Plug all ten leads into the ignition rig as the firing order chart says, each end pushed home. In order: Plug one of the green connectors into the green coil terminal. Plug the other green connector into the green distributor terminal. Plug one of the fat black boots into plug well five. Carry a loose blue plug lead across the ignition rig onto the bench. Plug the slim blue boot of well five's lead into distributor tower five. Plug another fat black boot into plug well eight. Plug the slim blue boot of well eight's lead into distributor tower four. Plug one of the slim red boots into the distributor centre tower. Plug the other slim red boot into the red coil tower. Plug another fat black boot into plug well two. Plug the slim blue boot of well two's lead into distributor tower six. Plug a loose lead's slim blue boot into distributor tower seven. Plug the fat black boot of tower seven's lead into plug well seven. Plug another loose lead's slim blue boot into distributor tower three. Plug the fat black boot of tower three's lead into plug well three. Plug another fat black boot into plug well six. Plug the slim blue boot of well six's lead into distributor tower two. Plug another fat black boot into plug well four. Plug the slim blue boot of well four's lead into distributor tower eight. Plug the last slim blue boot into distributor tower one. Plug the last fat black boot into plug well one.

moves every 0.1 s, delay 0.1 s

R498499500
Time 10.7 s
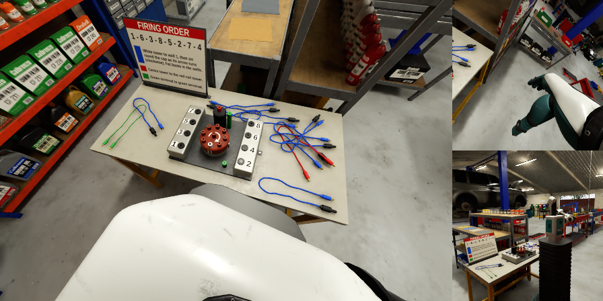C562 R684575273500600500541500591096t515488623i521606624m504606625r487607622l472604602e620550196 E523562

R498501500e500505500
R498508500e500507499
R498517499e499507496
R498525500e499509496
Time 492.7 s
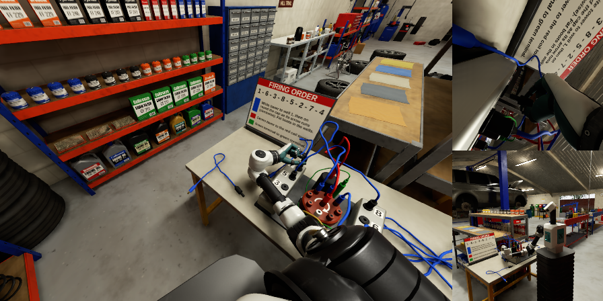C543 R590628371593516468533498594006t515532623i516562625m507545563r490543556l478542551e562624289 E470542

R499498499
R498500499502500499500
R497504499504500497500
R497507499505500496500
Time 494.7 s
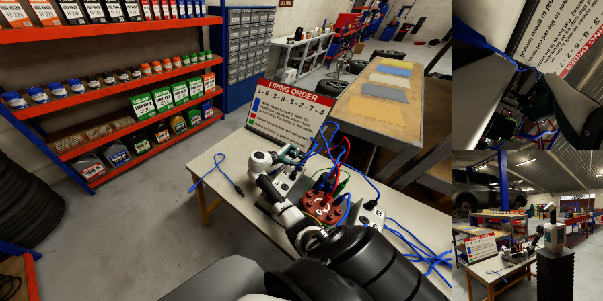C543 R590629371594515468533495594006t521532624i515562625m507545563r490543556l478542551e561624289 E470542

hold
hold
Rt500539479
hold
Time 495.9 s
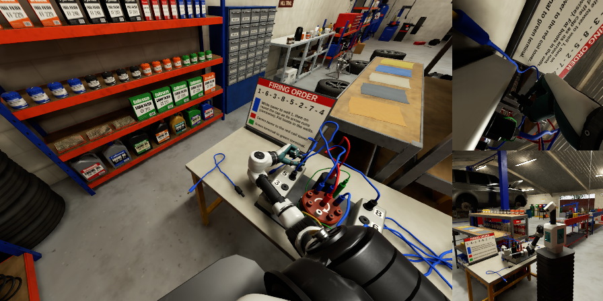C543 R590629371594515468533495594006t518532624i515562625m507545563r490543556l478542551e561624289 E470542

R499496499
R499490499e500491500
R499481499501500500500e500482500
R500473499t509538481i509456473e500475500
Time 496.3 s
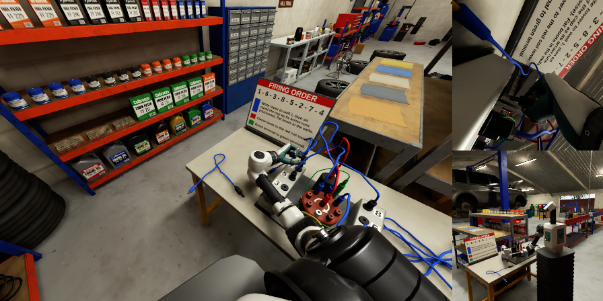C543 R589628371594515468533495594005t509533623i516563625m507545563r490543556l478542551e561624290 E470542

R500471498e501475500
R500473498t513538481e501476500
R499477499e500477500
R499480499t514539480e499478500
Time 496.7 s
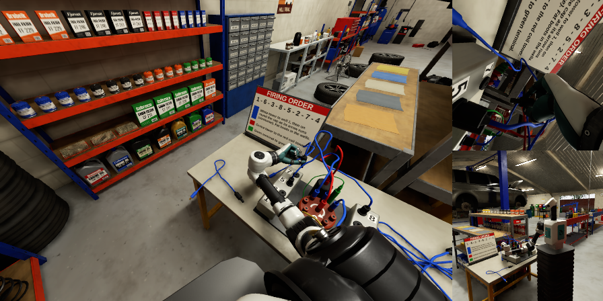C542 R588627373594515468533495594005t509533623i516562625m507545563r490543556l478542551e560624291 E470542

R499485499e498479499
hold
hold
hold
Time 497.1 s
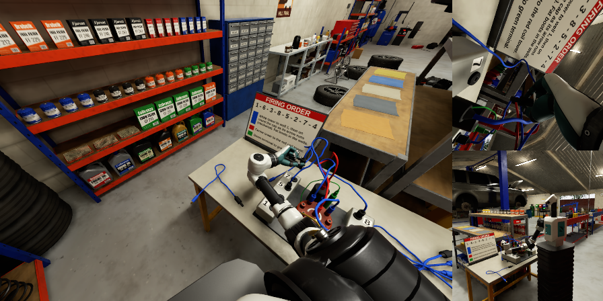C542 R588630373594515468533495594006t512532623i516562625m507545563r490543556l478542551e559625291 E470542

hold
hold
hold
Rt509540479i510457474
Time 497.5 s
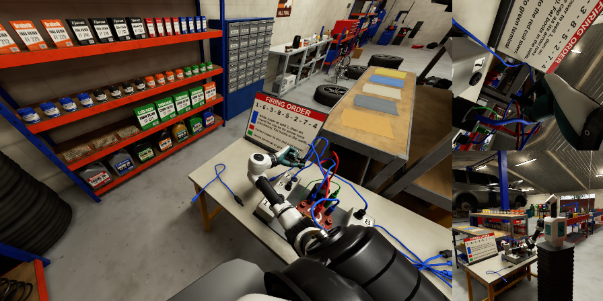C542 R588630373594515468533495594006t515532624i516562625m507545563r490543556l478542551e559625291 E470542

hold
hold
hold
Rt503539479
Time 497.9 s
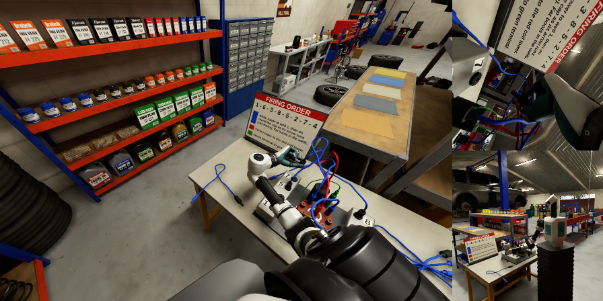C542 R588630373594515468533495594006t521532624i515562625m507545563r490543556l478542551e559625291 E470542

hold
Rt500539479i510457474
hold
hold
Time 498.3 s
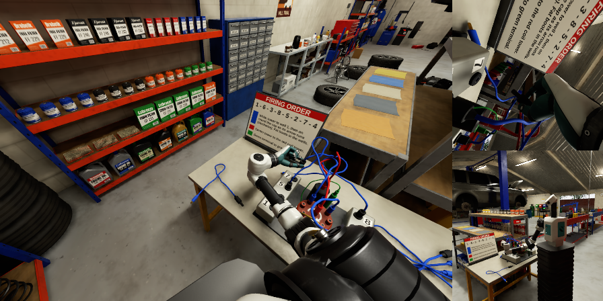C542 R588630373594515468533495594006t521532624i515562625m507545563r490543556l478542551e559625291 E470542

hold
Rt499539480
hold
hold
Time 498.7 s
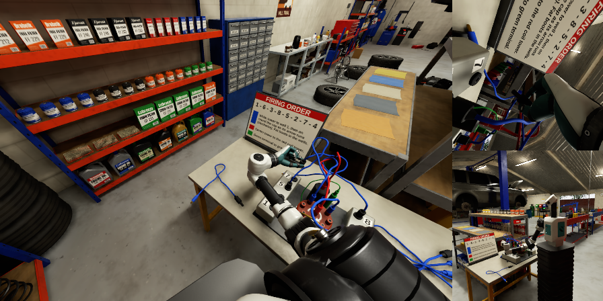C542 R588630373594515468533495594006t520532624i515563625m507545563r490543556l478542551e559625291 E470542

hold
hold
hold
Rt499539479i510456473
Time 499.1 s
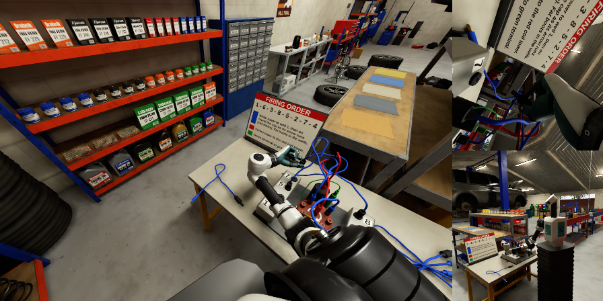C542 R588630373594515468533495594006t520532624i515563625m507545563r490543556l478542551e559625291 E470542

hold
hold
hold
hold
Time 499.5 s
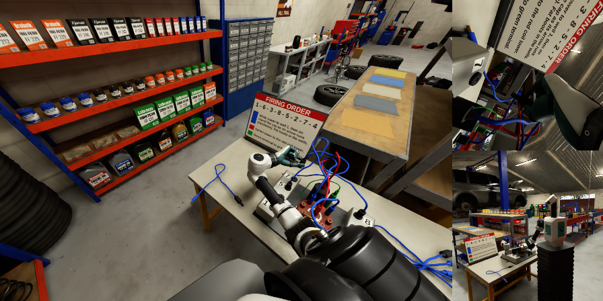C542 R588630373594515468533495594006t514533623i515563625m507545563r490543556l478542551e559625291 E470542

Rt505538480
hold
hold
hold
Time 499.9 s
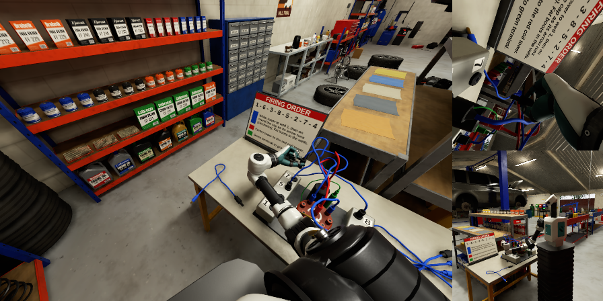C542 R588630373594515468533495594006t512533623i515563625m507545563r490543556l478542551e559625291 E470542

hold
Rt508537481
hold
hold
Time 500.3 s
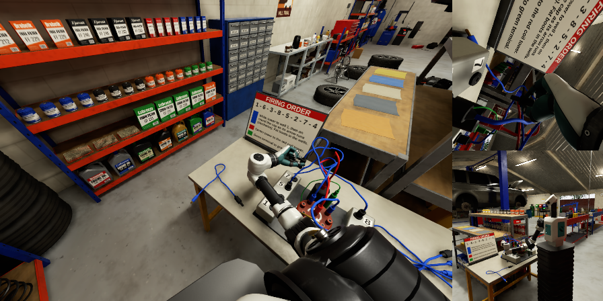C542 R588630373594515468533495594006t512533623i515563625m507545563r490543556l478542551e559625291 E470542

hold
Rt509537481
hold
hold
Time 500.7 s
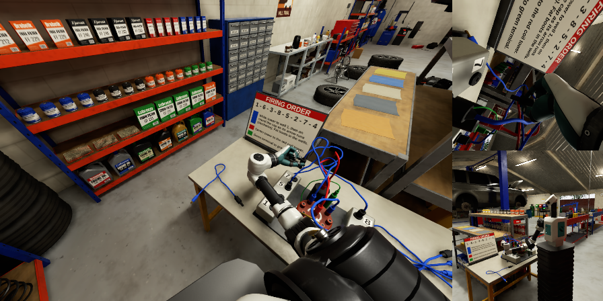C542 R588630373594515468533495594006t513533623i515563625m507545563r490543556l478542551e559625291 E470542

hold
hold
Rt509538480
hold
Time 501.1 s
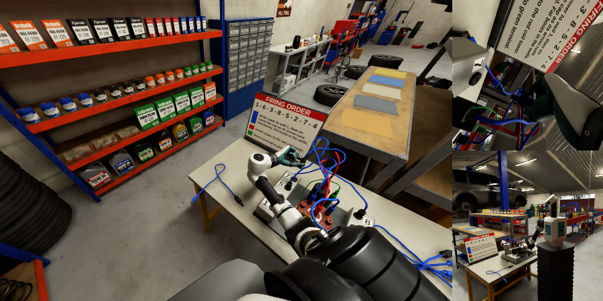C542 R588630373594515468533495594006t513533623i515563625m507545563r490543556l478542551e559625291 E470542

hold
hold
hold
hold
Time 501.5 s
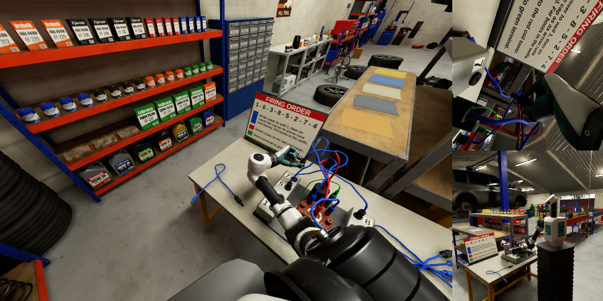C542 R588630373594515468533495594006t515533624i515563625m507545563r490543556l478542551e559625291 E470542

hold
hold
hold
hold
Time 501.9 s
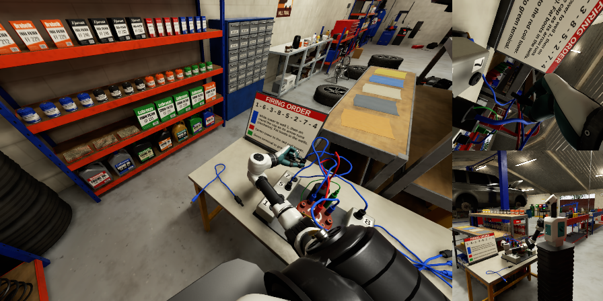C542 R588630373594515468533495594006t516533624i515563625m507545563r490543556l478542551e559625291 E470542

hold
hold
hold
hold
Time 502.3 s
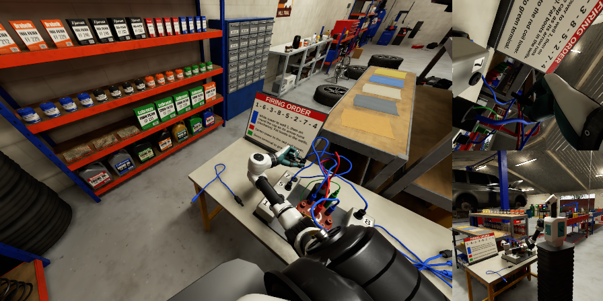C542 R588630373594515468533495594006t516533624i515563625m507545563r490543556l478542551e559625291 E470542

hold
hold
hold
hold
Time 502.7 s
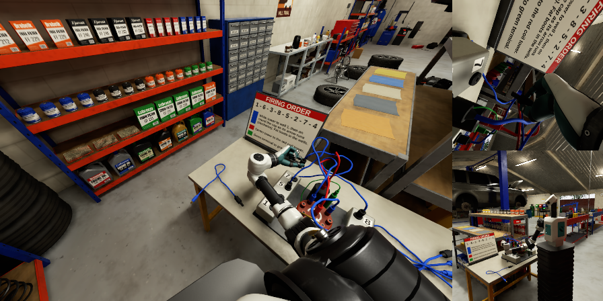C542 R588630373594515468533495594006t517533624i515563625m507545563r490543556l478542551e559625291 E470542

hold
hold
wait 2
Rt504538480
hold
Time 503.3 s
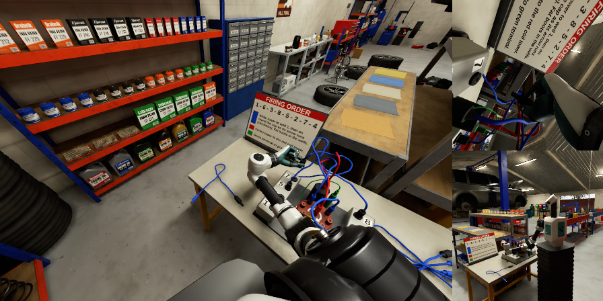C542 R588630373594515468533495594006t517533624i515563625m507545563r490543556l478542551e559625291 E470542

hold
hold
hold
R492492505500497502500
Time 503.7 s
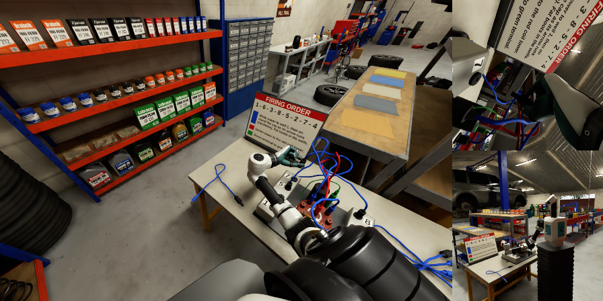C542 R588630373594515468533495594006t516533624i515563625m507545563r490543556l478542551e559625291 E470542

R483485511500494504500
R473477517501490507500
R468473521501488509500
R466470523500486511500
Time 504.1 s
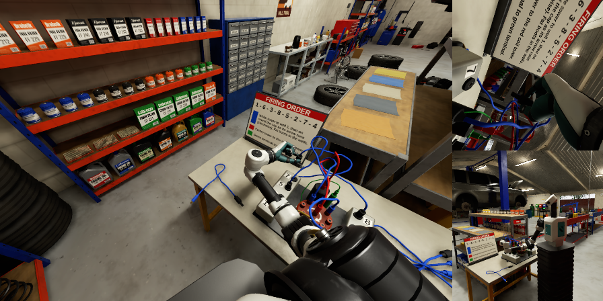C542 R581624379595522478524496597006t516533624i515563625m507545563r490543556l478542551e555625294 E470542

R466470523499486511500
R466469522499486510500
R466468522499487510500
R467467521499488509500
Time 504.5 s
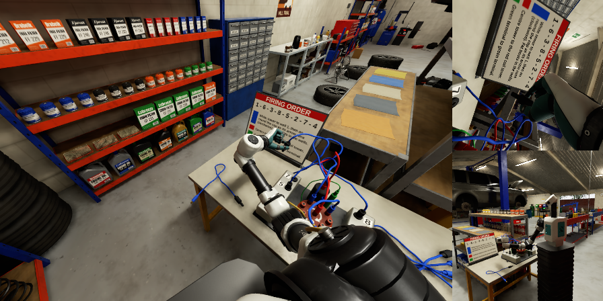C542 R567613390593536496505499600006t516533624i515563625m507545563r490543556l478542551e546622301 E470542

R468466520499489508500
R468466519499490507500
R469464518499491506500
R469463517500493504500
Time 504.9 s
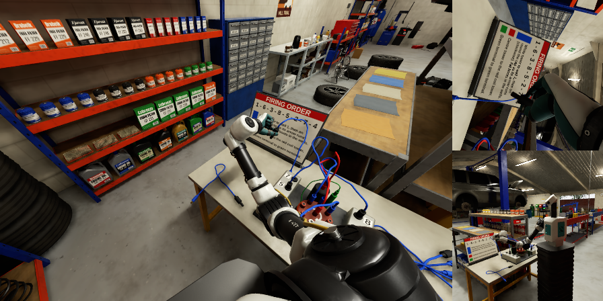C542 R554600399588547509490501599006t516533624i515563625m507545563r490543556l478542551e535616311 E470542

R470462516500495503500
R470462516500496503500
R470461515500496502500t503538480
R470461515500495502500
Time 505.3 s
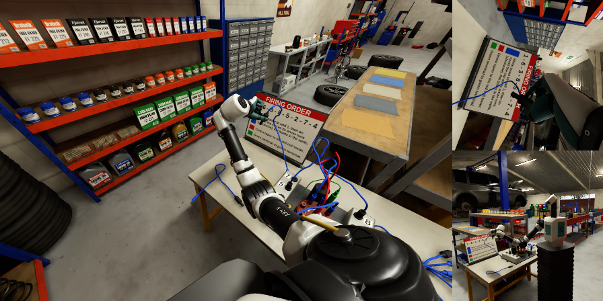C542 R542586407585551514483501599006t516533624i515563625m507545563r490543556l478542551e522605319 E470542

R469462515500495503500
R466469515499495504500
R464479515499494506500
R467500513498496511500
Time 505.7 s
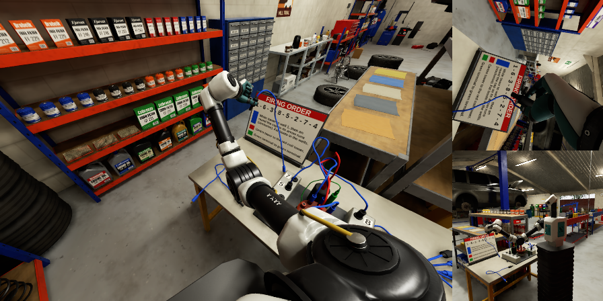C542 R529573414581555519476501597006t515533623i515563625m507545563r490543556l478542551e511592325 E470542

R473520509496498515500
R483536504496500515500
R491543500497500513500
R496547497497500512500
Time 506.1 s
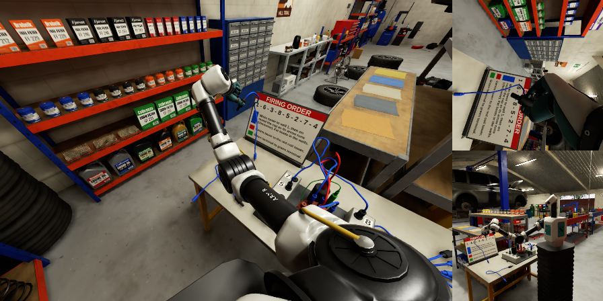C542 R519583418569570518474501597006t514533623i515563625m507545563r490543556l478542551e511593324 E470542

R497547496497501511500
R498547496497501511500
R498547497497501511500t508537481i510455472
R499546497498501511500
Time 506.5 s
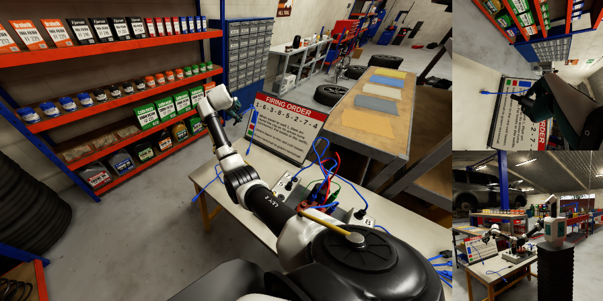C542 R517604417557581514475501597006t512533623i515563625m507545563r490543556l478542551e515601320 E470542

R499547497498502511500
R499548497498502510500
R499547498498503510500
R500548497497503510500
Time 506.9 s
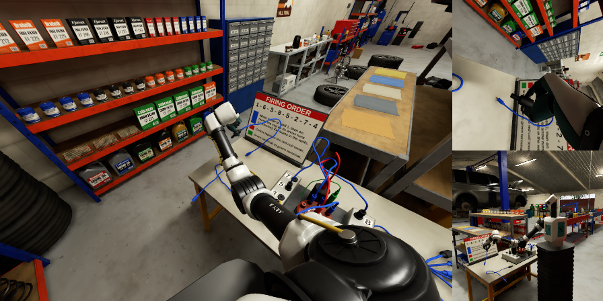C542 R517624417545589510477500597006t514533623i515563625m507545563r490543556l478542551e520608316 E470542

R500548497498503511500
R500548498498503511500
R500548498498504511500
R501547498498504511500
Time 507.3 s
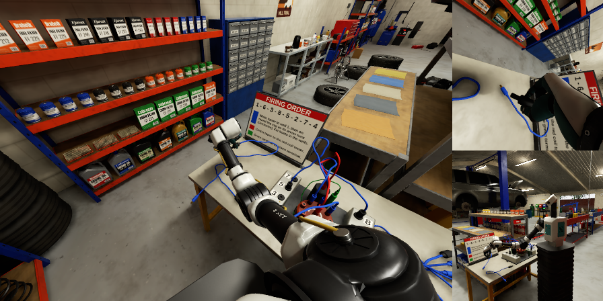C542 R516645416531595505482501598006t514533623i515563625m507545563r490543556l478542551e524612314 E470542

R501547498499503511500
R501548498499503511500
R501545498499503510500
R501537498499503508500
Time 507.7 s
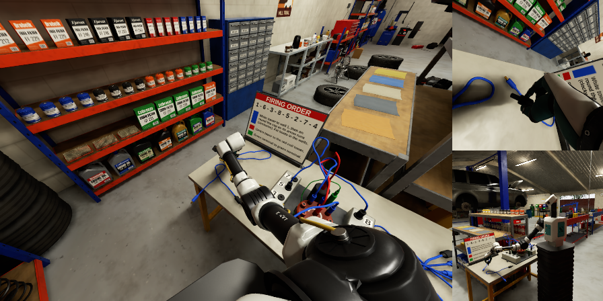C542 R516665416516599501487501599006t514533623i515563625m507545563r490543556l478542551e527613313 E470542

R500525498500502506500t505529487i507464482
R500511499t502511497i502487496
Rt500499500i500501500
Rt500498500i500504500
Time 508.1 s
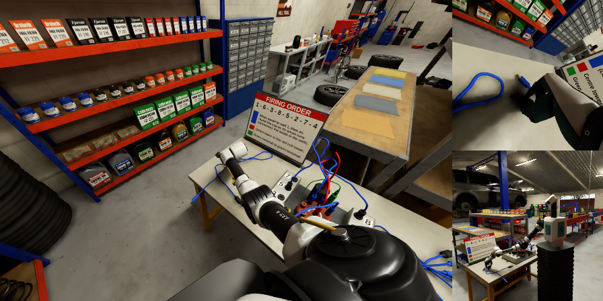C542 R516675416509600501489500599008t515531624i516563625m507545563r490543556l478542551e527613313 E470542

R499497498500500500500t500497499i500506500
R500498498t500485500i500515500m500498503r500498504l501498502
Rm500498507r500499504l500499503
Rt501490501i500507500m500499509r500498507l501498506
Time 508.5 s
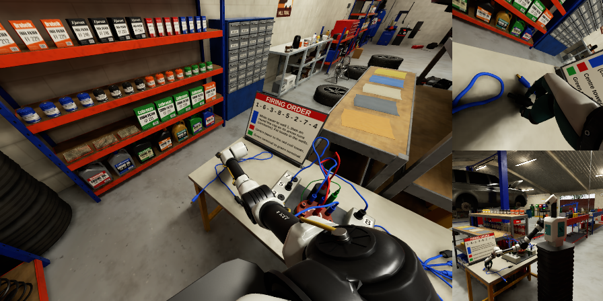C542 R516675416509600501489500599021t514522624i515574626m507544565r490542558l478541552e527613313 E470542

Rl500500504
Ri500498500m500501504r500500504l500500502
Rt500501500m500501502r500500502l500500502
Rr500500502
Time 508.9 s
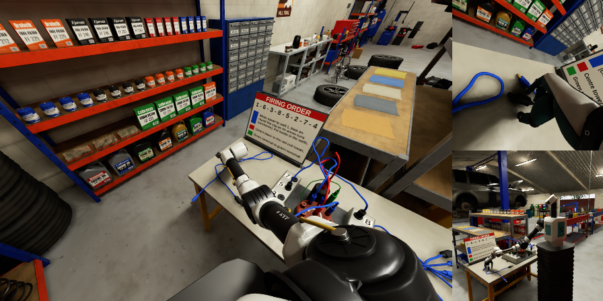C542 R516675416509600500489501599029t515516625i515577625m507544573r490541564l478540557e527613313 E470542

Rm500500501
Rr500500502l501500501
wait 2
R499496499l500499501
R499486498
R499474498
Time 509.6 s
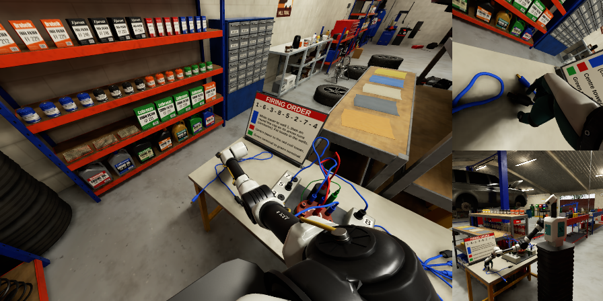C542 R516673416509600500489501599028t515517624i515577625m507544574r490541566l479539559e527613313 E470542

R500468499
R500469499
R500480498
hold
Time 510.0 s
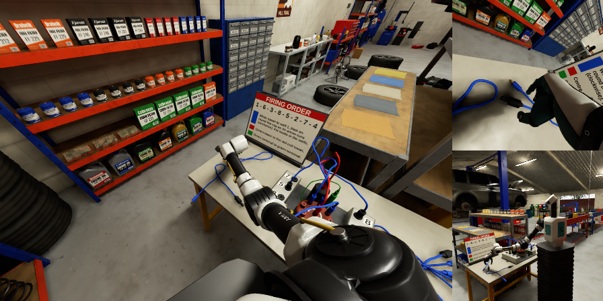C542 R516663416509600501489500599028t515517624i515577625m507544574r490541566l478539560e529614312 E470542

hold
hold
R496490497500498500500t500505500i500495500
R492482493500494501500
R485479488500489501500t500505500i500495500
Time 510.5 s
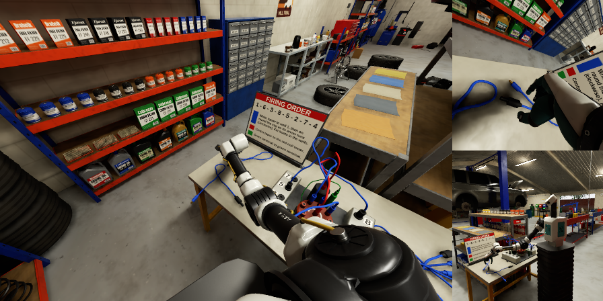C542 R515661415509600501487501599025t515519624i515575625m507544574r490541566l478539560e530614312 E470542

R481482483500486501500t500504499i500496499
R479483481500484501500t501515497i502485497m500500498r500500498l500501498
R479482481499483501500t500504499i500495499m499500500r500500499l501500500
R479482481499483501500t501512497i501488497m500500498r500500497l501501498
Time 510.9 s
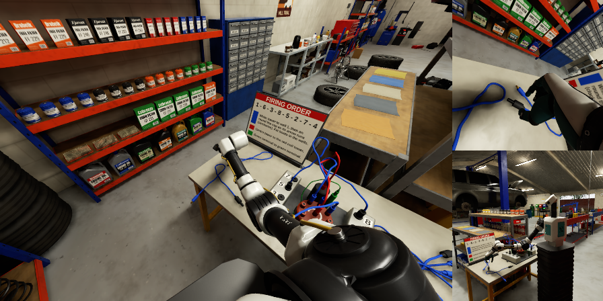C542 R507654409507600503468500595010t516529623i516564624m507544573r490541565l478539559e531617308 E470542

R479482481499483501500t499493502i498508502m500500501r500500501l500500501
R480482481499483502500m500500501l500500501
R481483481499484502500
R485486484500487501500
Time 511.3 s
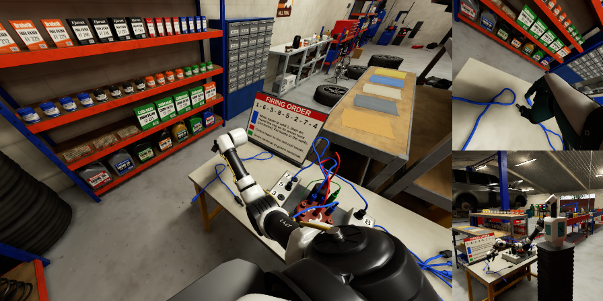C542 R499647402505600503446500584015t515525624i515569625m506544574r490541566l479539559e531619307 E470542

R489489489500491501500i500501500
R494493494500495501500
hold
hold
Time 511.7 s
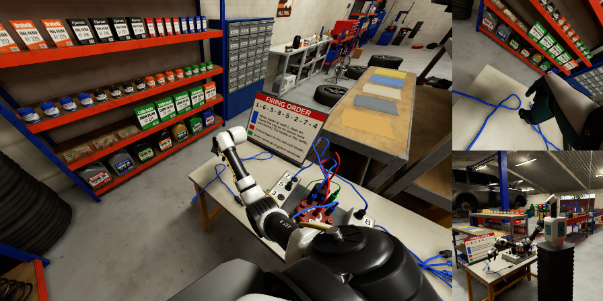C542 R495644399504600504437499578018t515523625i515570626m506544574r490541566l479539560e531619306 E470542

hold
Rt501499500i500502500
Rt500492501i499510501
Rt500479501i499523501
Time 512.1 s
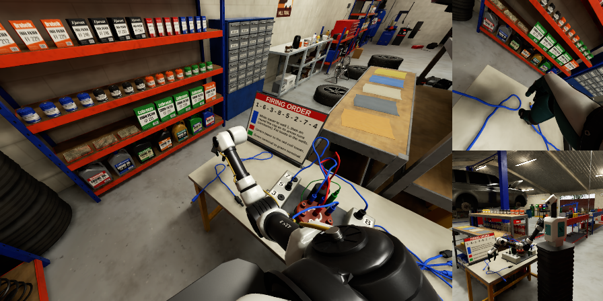C542 R495644399503600504437499578021t515522625i515573626m506544574r490541566l479539560e531619306 E470542

Rt500470499i500529499
Rt500472497i501525497
hold
hold
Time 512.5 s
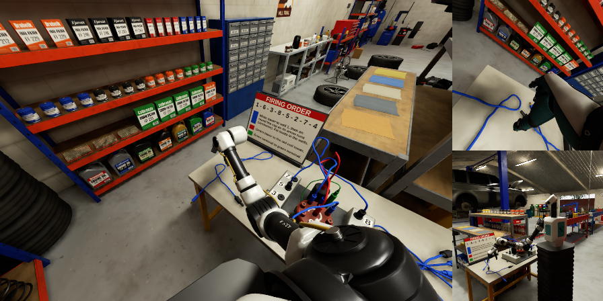C542 R495644399503600504437499578069t515490624i515604624m506544574r490541566l479539560e531619306 E470542

hold
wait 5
B500501499
B501507495
B502517486
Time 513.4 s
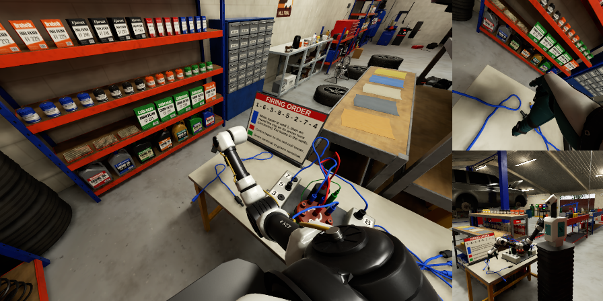C542 R495644399503600504437499578071t515488623i515605624m506544574r490541566l479539560e530619306 E470542

R497497497500500499500 B504528477
B506539469
B508549461
B509556455
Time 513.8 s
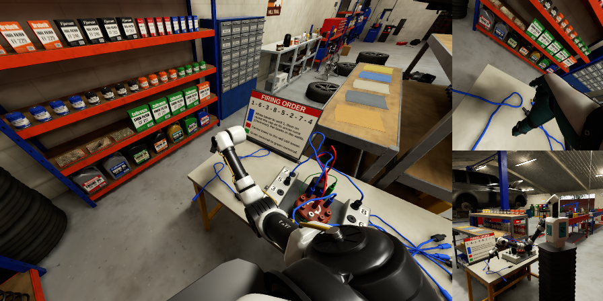C542 R493644398504600503437500578071t515487623i515605624m506544574r490541566l479539560e526619304 E470542

B510562450
B511565447
B511566446
B511565447
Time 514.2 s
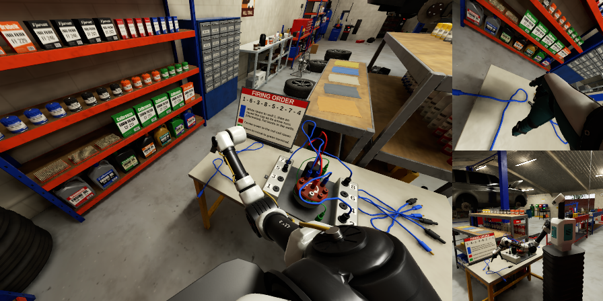C542 R495644399504600503437500578071t515487623i515605624m506544574r490541566l479539560e528619305 E470542

B510562449
B510558453
B508551459
B506542466
